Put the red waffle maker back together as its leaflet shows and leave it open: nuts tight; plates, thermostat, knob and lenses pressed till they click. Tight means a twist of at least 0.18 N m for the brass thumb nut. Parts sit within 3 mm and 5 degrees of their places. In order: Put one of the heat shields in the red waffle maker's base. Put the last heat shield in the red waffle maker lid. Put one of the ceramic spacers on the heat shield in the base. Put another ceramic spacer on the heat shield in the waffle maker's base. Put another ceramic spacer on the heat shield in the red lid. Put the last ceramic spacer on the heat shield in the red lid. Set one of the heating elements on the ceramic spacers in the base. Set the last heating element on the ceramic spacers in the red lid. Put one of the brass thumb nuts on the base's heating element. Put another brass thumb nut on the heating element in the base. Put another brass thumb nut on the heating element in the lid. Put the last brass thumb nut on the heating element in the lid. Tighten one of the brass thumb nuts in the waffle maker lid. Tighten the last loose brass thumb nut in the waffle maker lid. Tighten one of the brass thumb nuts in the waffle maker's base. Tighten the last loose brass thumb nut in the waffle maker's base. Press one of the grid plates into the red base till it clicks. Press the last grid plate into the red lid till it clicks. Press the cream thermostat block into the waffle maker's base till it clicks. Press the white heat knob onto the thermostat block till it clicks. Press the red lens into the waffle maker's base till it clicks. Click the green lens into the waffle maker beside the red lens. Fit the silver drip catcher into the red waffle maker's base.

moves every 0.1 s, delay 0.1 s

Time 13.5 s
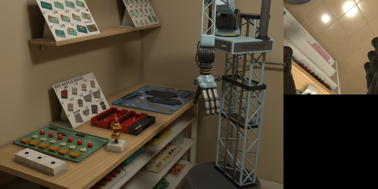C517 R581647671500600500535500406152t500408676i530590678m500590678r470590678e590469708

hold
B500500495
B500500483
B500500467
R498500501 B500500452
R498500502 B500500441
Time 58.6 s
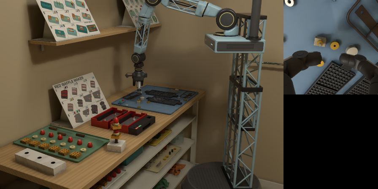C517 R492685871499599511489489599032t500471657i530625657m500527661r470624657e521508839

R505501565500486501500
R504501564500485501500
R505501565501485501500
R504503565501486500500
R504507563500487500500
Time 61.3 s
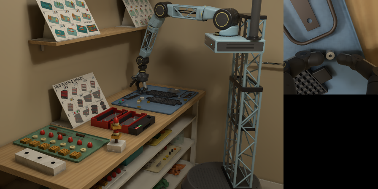C517 R496704927494599510448488585020t500476658i530625657m500519660r470624657e539534882

Rt500503500m500495500
Rt500504500m500495500
Rt500504500m500495500
Rt500501500m500500501
Rt500502498i500498502m500495497r500498501
Ri500496504r500496504
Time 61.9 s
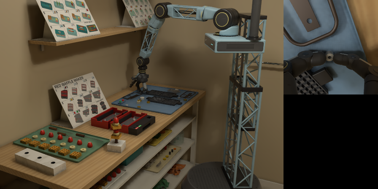C517 R496704927494599511448488585012t500479658i530625657m500515661r470624657e539534882

Rt500503498i500495504m500494497r500493505
Ri500493506r500493505
Rt500504499i500492506m500494498r500494505
R500499500i500493505m500493497r500495504
R500498500t500505498i500493505m500492496r500494504
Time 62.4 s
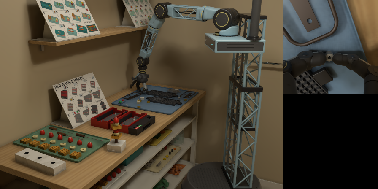C517 R495704927494599511448488585011t500480658i530615664m500513660r470616664e539534882

R500491500t500506497i500494504m500491495r500495504
R500481500i500494504m500490495r500494504
R498470493500498500500t500507497i500494504r500494504
R497463479499494500500t500506498i500492505m500491496
R495464462499490499500t500505498i500492504m500492496r500494503
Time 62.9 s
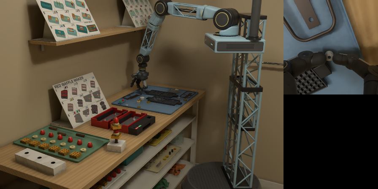C517 R495695925493599510446487584010t500480658i530606671m500513660r470607670e539523880

R494473447500486499500t500506497i500494503m500490495r500494503
R492484437500483499500t500507496i500495503m500489494r500494503
R491491435500482500500t500508496i500495502m500488493r500494503
R492495435499482500500t500509495m500486492r500494503
R492497435499482499500m500485491
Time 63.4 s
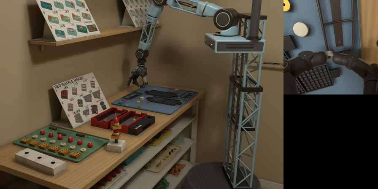C517 R491685897490599509426487566010t500480658i530596676m500513660r470598675e533509865

R492498434500482499500
R491498434500482500500
R492498434499483500500
R493499436499483499500
R492499435500482499500
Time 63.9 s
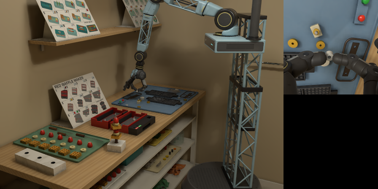C517 R487684863489599505409488540010t500480658i530595676m500513660r470595676e525505846

R491499434500482500500
R491498434500482500500
R492498435499482500500
R491499435499482500500
R492499435500483500500
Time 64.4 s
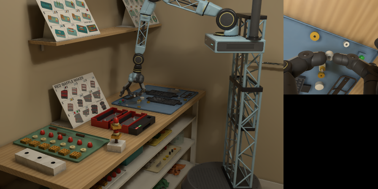C517 R483683830488599501401488509010t500480658i530595676m500513660r470595676e519503824

R492499435500483500500
R492498434500482500500t500508496i500499501m500487493r500499500
R492499435500482500500t500507496m500488493
R491499435500482500500t500508496m500487493
R492499434499482500500t500509495m500486492
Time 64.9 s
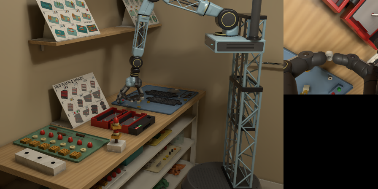C517 R479682796488599497403488478010t500480658i530594677m500513660r470594676e517503800

R491498434499482500500t500508496m500487493
R492498436500482500500t500509495m500486492
R491498435500482501500m500485491e502506468
R492499434500483500500e502508471
R492500435499483500500
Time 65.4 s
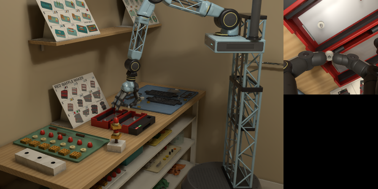C517 R474682763489599494415488448010t500480658i530594677m500513660r470594676e518506783

R492504438499483500500
R493511444499484501500
R495517458500488501500
R498520478
R499517494
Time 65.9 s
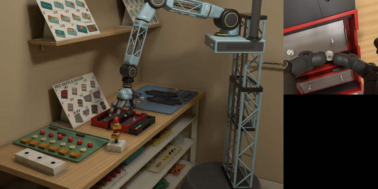C517 R471687735492599492432488428010t500480658i530594677m500513660r470594676e518516772

R499509500499500500500
R500502501t500507497m500489494
Rt500504498m500493496r500499500
hold
Rr500501500
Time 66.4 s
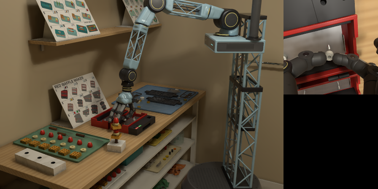C517 R471690735492599491432488428010t500480659i530594677m500513660r470593676e517519772

Rr500501500
R499500501
hold
hold
hold
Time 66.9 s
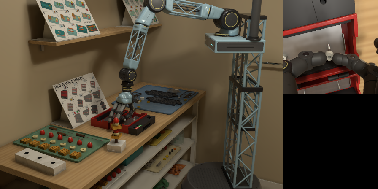C517 R470690735492599491432488428010t500480659i530594677m500513660r470594676e517519773

R500501500501500500500
R500503500502500499500
R499505499502500499500
R499506499502500498500
R500506500502500498500
R500506499502500499500
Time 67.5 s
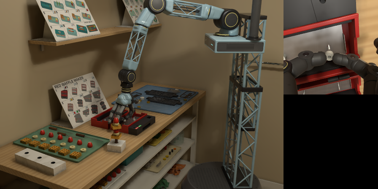C517 R470692735494600494431491428010t500480659i530594677m500513660r470594676e517522771

R500506499502500499500
R500506499502500499500
R499505500502500499500
R500505500
R500506500
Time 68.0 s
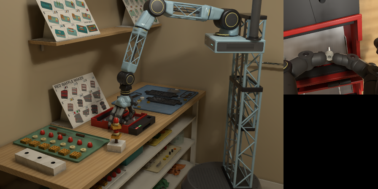C517 R470695735496600497431495427010t500480659i530594677m500513660r470594676e517525768

R500506500
R500505500
R500505500
R500505501
R500505501
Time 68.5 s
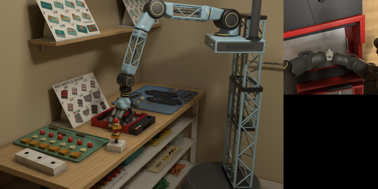C517 R470698734496600497431495427010t500480659i530594677m500513660r470594676e517528768

R500505501
R501504500
Rt500505497i500501499m500492496
hold
R500500501m500493496
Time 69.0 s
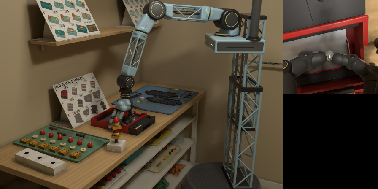C517 R470700734496600497431495427010t500480658i530594676m500513660r470594676e517529768

Rt500504498
Rt500502499m500497498
R500499500t500499500i500499500m500499500
R500498500m500501500
R500498500t500498500
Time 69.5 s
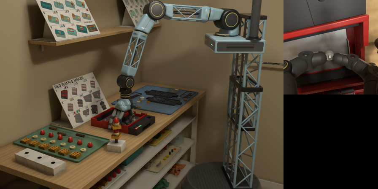C517 R470700735496600497431495427010t500480658i530594676m500513660r470594676e517529768

R500497500t500497500i500509496m500505500r500509496
R500496500t500495500i500515492m500508500r500519490
R501489500t500492500i500521488m500510500r500519489
R502480502500499500500t500492500i500516490m500509500r500515490
R508472513500494500500t500496500i500512492r500512491
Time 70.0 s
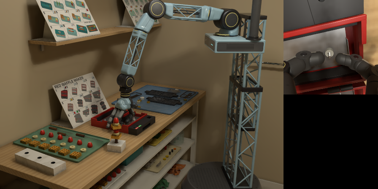C517 R470697735496600497431495427025t500474658i530611667m500522660r470612667e517525768

R518470528500488500500i500509493r500510492
R528477543499483500500i500507494
R534485551499479500500i500505496r500503497
R537493555499477499500
R537497555500477499500
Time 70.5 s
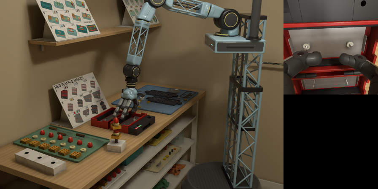C517 R482685753495600495453493412032t500471658i530624657m500526660r470623659e518508783

R537500556500477499500r500504497
R537500556499477499500
R537500556499478499500r500503497
R537500556499478499500r500501499
R537500555500477499500
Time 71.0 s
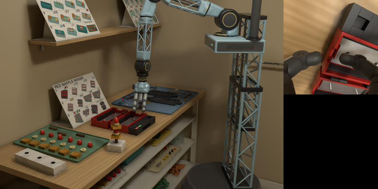C517 R501685781498600492493492401032t500471658i530624657m500526660r470625657e518502800

R537500555500477499500
R537500555500477500500
R537500556500478499500e500500510
R537500555500477499500e499503507
R537500556500477499500e498506506
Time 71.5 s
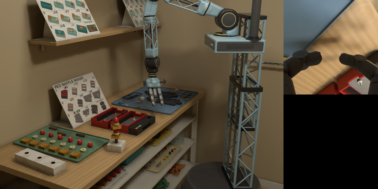C517 R520685809502600492533491406032t500471658i530624657m500526660r470625657e518501808

R538500555500477499500
R537500555500478499500
R537500555500477499500
R536500556500477499500
R537500555500477499500
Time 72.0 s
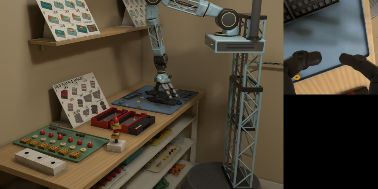C517 R539685837506599492569490428032t500471658i530624657m500526660r470625657e516508811

R537500554500478499500
R538500555501478499500
R537500555501477499500
R537502555500477499500
R536506554500477499500
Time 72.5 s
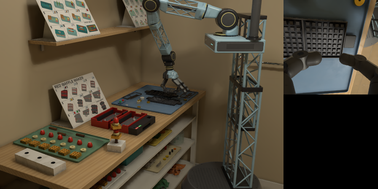C517 R558685865510599495591488461032t500471658i530624657m500526660r470625657e514520821

R534514549501479499500
R529522542501483500500
R518526526501489500500
R508525512501495500500
R501517502
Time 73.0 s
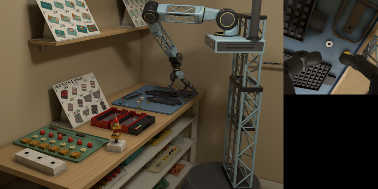C517 R572694886512599498599488490032t500471658i530624657m500526660r470625657e514539831

R500507499
hold
R500500500
hold
hold
hold
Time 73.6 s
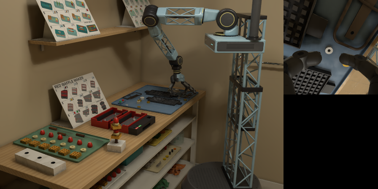C517 R572698886512599499599488490032t500471658i530624657m500526660r470625657e514541831

R500500499
hold
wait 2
R501507500t500503500m500497500
R500514499t500505500m500495500
R500518499t500505500m500495500
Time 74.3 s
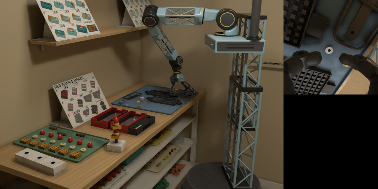C517 R572699885512599499599488490030t500472658i530624657m500525660r470625657e514543831

R500516499t500504500m500495500
R500510500t500503500m500495500
Rt500503500m500495500
Rt500503500m500494500
Rt500504500m500494500
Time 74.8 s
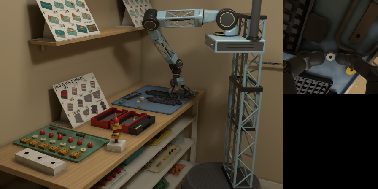C517 R572705885512599499599488490017t500477658i530624657m500517660r470625657e514547832

R500500499t500504499m500494499
Rt500500499m500499499
Rt500502498i500498502m500495497r500497503
Ri500494505r500494505
Rt500503498m500495498r500494505
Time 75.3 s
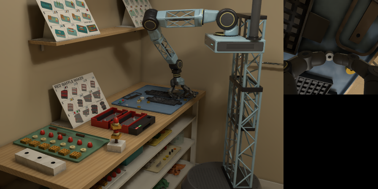C517 R572705885512599499599488490010t500479658i530624658m500513660r470624658e514547831

Ri500495504
Ri500495504m500495498r500495504
R500498500t500504499i500494504r500494504
R500495500t500504498i500494504m500494497r500494504
R500486500t500505498i500495504m500493497r500495504
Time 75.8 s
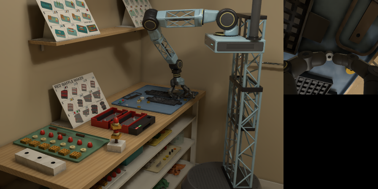C517 R572704885512599499599488490009t500480658i530614665m500513660r470614665e514546831

R499477499500501500500i500496503m500492496r500495503
R490467491500505500500t500506498i500495503m500491496r500495503
R481463481500511500500t500507497i500497502m500490495r500496502
R468467469500517500500i500496502m500489495r500496503
R460477461499522499500t500508496i500495503m500488494r500495503
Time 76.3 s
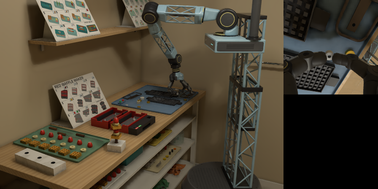C517 R567690880511599498597488479009t500480658i530608669m500513660r470608669e514527826

R455487456499525499500
R454493456499525500500t500509495i500495503m500486492r500495502
R454496454500525500500i500495502r500495502e502478474
R453498454500526500500i500495502m500485491r500495502e501483472
R453499454500526500500t500510495i500495502r500496502e501486472
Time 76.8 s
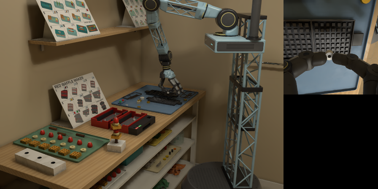C517 R544684858510599493579488440009t500480658i530600674m500513661r470600673e515512814

R454499455499526500500e501488473
R454499455499525501500i500497502r500497502
R454498455500525501500
R454499455500526500500
R454499454499526500500
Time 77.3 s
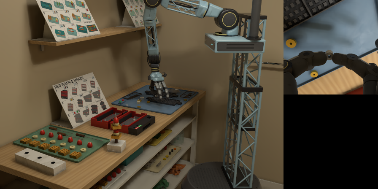C517 R521684835506599490545488411009t500481659i530596676m500513661r470595676e516507798

R454499454499526501500
R454498454500526501500
R454498454500526500500
R454499454500525500500
R455499456500525501500
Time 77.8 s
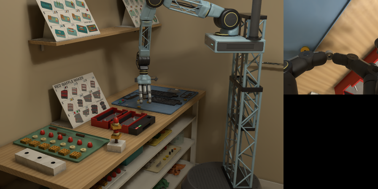C517 R497683811501599488501488401009t500481659i530595676m500513661r470595676e518509778

R456499457500525501500
R457498457500525501500
R456498456500524501500
R457499456500524501500
R458499458500523501500
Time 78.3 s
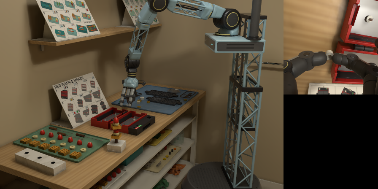C517 R474682789495599489459488410009t500481659i530595676m500513661r470595676e523515757

R458499458500523501500
R458499459500523501500
R459499459500523501500
R459500460500523501500e515537464
R460502460500522501500e515542467
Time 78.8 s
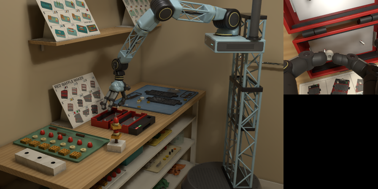C517 R453682768492599492426489434009t500481659i530595676m500513661r470595676e529530739

R463509461500521501500
R468515467499518501500
R480520482499512501500
R491519493
R498512500
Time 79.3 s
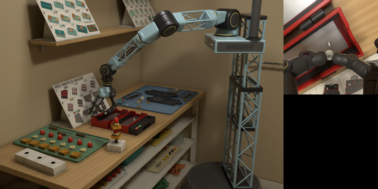C517 R437688752490599495410489459009t500481659i530595676m500513661r470595676e532548733

hold
hold
hold
R500500500
R500500500
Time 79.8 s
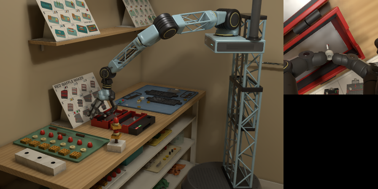C517 R437690752489599495410488459009t500481659i530595676m500513661r470595676e532549734

R500502500
R500504501
R500506501500500499500
R500506501501500498500
R500506501
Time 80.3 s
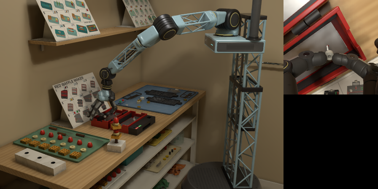C517 R437692753491599495410489459009t500481659i530595676m500513661r470595676e531551734

R500505501500500499500
R500505501500500499500
R500506501
R500506500500500499500
R500506500
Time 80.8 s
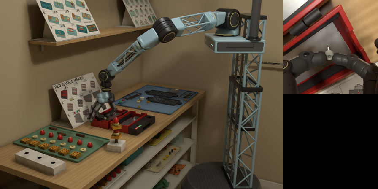C517 R437695753492600496409491459009t500481659i530595676m500513661r470595676e531555736

R500505501
R500505500
R500505500
R500506500
R500506500
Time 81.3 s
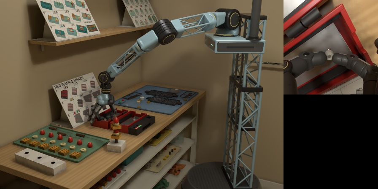C517 R437698753493600496409492459009t500481659i530595676m500513661r470595676e531557736

R500505500
R501505500
R500505500
R500505500
R500504500
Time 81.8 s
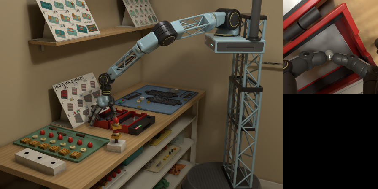C517 R437701753493600496409491459009t500481659i530595676m500513661r470596676e530560737

hold
hold
R501500500t500508495m500487492
R500499500t500503498m500494497r500499500
Rt500499500m500500501r500499500
R500498500m500501500r500499500
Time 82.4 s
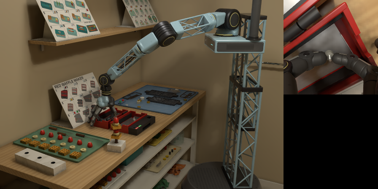C517 R437701753493600495409491459009t500480659i530595676m500513661r470596676e530560737

R501497500t500499500
R500494500t500498500m500502499
R500486500t500497500m500503500
R501478503t500494500i500507497m500508500r500507497
R506471516500497500500t500492500i500517491m500510500r500514493
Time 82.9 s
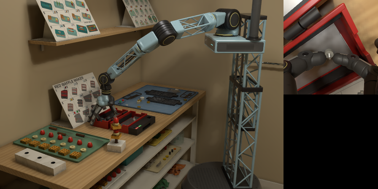C517 R437697753492600495409491459014t500478658i530595676m500515660r470596675e531555736

R511470531500493500500t500492500i500517490m500510500r500521488
R515475547500490500500t500496500i500514491r500519488e490459513
R519484556500489500500i500511492r500514490
R521492560500488500500i500510492r500507494
R522496560500488500500r500504496
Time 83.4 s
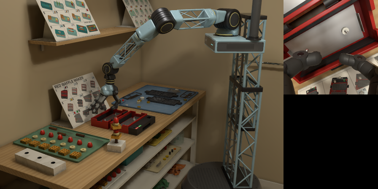C517 R444686773492599494416490446032t500471658i530618663m500526661r470621660e526537743

R522498561500488500500i500505495
R521499561500488500500r500502498
R521500561500488500500i500503497
R521500560500488500500i500503497
R522500560500488500500i500503497
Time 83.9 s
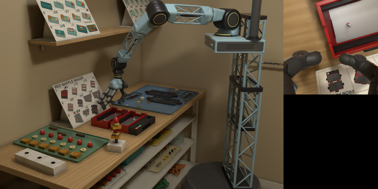C517 R455685803492599492431489429032t500471658i530620661m500526661r470624657e519530761

R522501561500488500500i500503497e487492546
R521503560500488500500i500503497e488496547
R521508559500488500500i500503497
R518517550500489500500i500503497
R514524539500492500500i500507494
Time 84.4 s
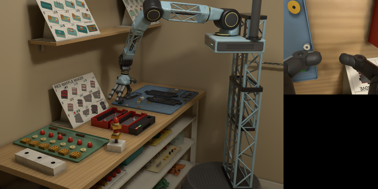C517 R466687833493599490448488416032t500471658i530618663m500526661r470624657e513529784

R508526522500496500500
R504523509i500508493
R501513500500500500500i500503497
hold
hold
